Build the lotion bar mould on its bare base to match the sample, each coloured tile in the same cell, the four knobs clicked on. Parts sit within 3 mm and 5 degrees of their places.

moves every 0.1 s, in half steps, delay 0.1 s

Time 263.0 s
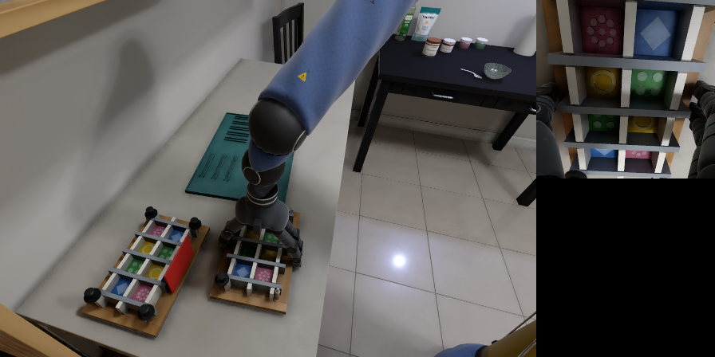C545 R500650344499600500598501480152t500408676i515589677m485589678e572487384

Rt500523507i500481505m500481505
Ri500482505m500482505
Rt500522507
R502498499t500521507i500483505m500483505
R501498493
R499498485
R498498477
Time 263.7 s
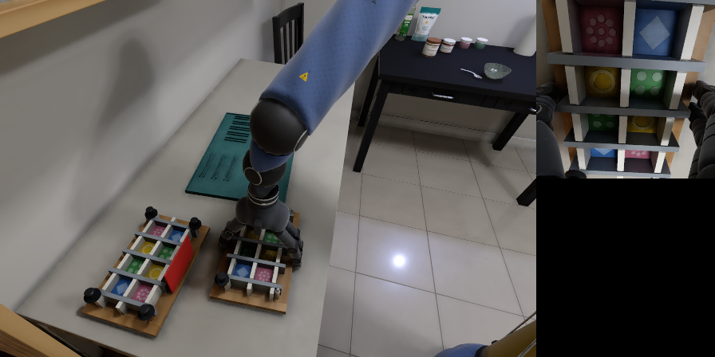C545 R500650344499600500598501480152t500408676i515589677m485589677e572487384

R496498473
R493500472
R490500469499502498500
R482498467499504498500
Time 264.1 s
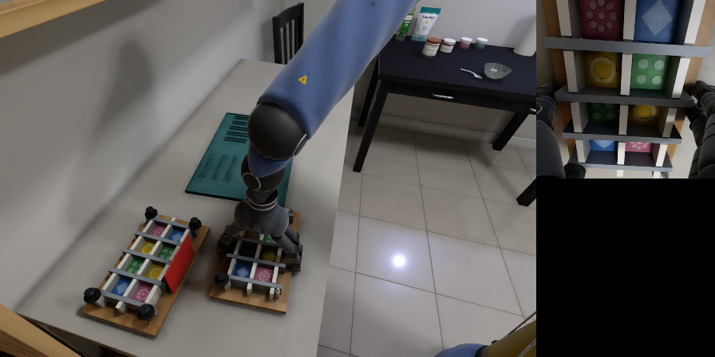C545 R499650341499600500598501480152t500408676i515589677m485589677e570488383

R475498466499506498500t500522506i500481505m500481505
R471500463500508500500i500478506m500477506
R470500466500508500500t500521505i500477507m500476507
R469500468498508501500t500524506i500472508m500471508
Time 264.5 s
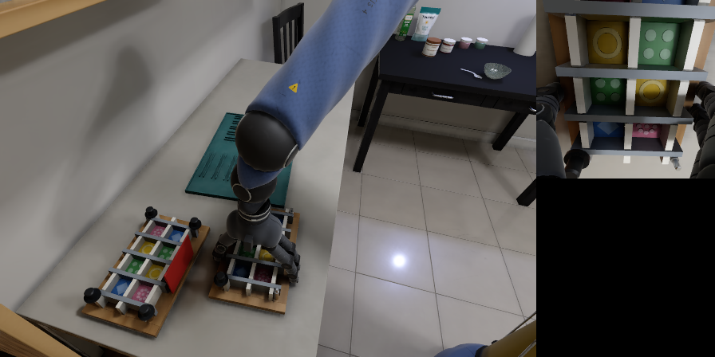C545 R496650334500600501597500477152t500413678i515594675m485595675e566492381

R470500470t500525506i500471509
R480498481499504503500m500470509
R489498490
Rt500524505
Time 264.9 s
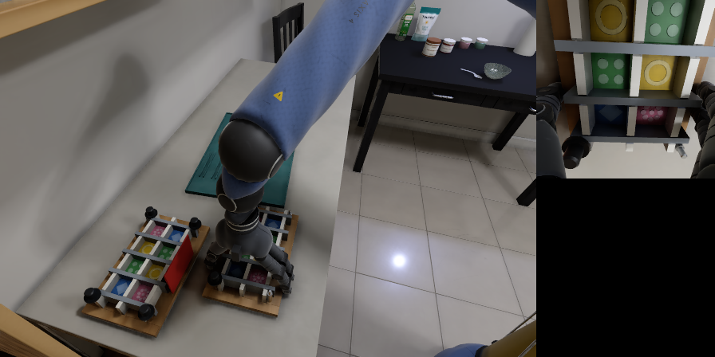C545 R492650330501600500597499474152t500415679i515595675m485596674e563496380

hold
R495498494t500518504i500477507m500477507
R503496496500500504500t500506502i500492503m500492503
R508496498500498504500t500499500i500501499m500501499
R508496498t500499500i500503498m500503498
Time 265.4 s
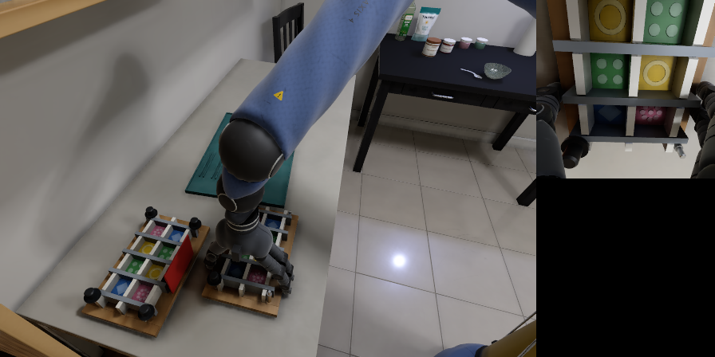C545 R492650330501600500597499474152t500413678i515595675m485595675e563496380

R506494499t500499500i500504497m500504497
R506490499t500498499i500505497m500505497
R504484500t500490494i500503498e500506504
R503468501t500488493i500500501m500501500
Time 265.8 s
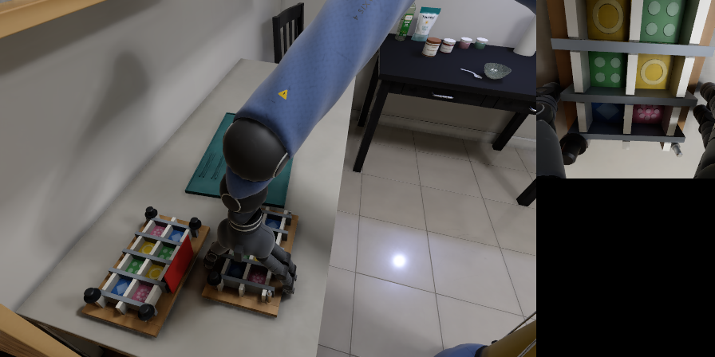C545 R493649329500600500597500475152t500408676i515600672m485600671e565495381

R504448503t500500499m500500501
R507432505t500512504i500491506m500491506
R510426511t500510505i500489506m500490507
R518436524t500503502i500488504m500489505
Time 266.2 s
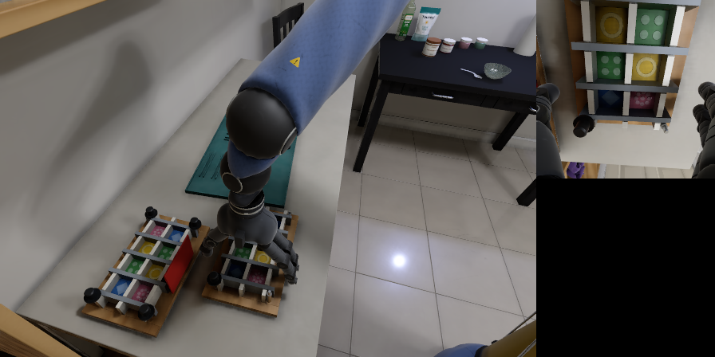C545 R494635331499600500597501475152t500411676i515594676m485595676e571486382

R528454540499504498500i500488502m500488503
R541476558499506498500t500502500i500487500m500488500
R550490567500508500500t500505500i500488500m500488500
R554496572500508500500t500510500i500489499m500489499
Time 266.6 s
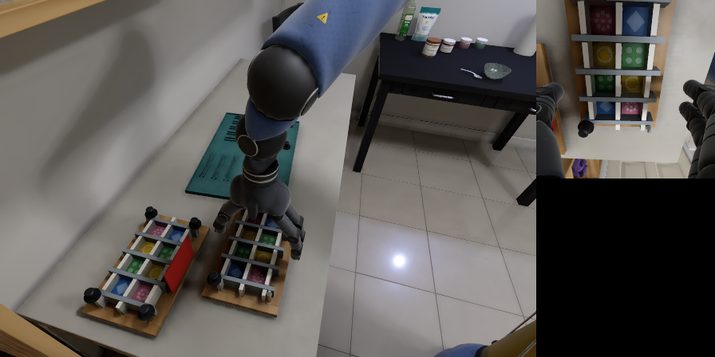C545 R500630340500600500596500472146t500412677i515579678m485581678e579479385

R555496573500508500500t500511500i500488500m500488500
R554498572500508500500t500510500i500488500m500488500
R554498572501510497500t500508500i500487500m500488500
R552498572501510497500t500508500i500488500m500488500
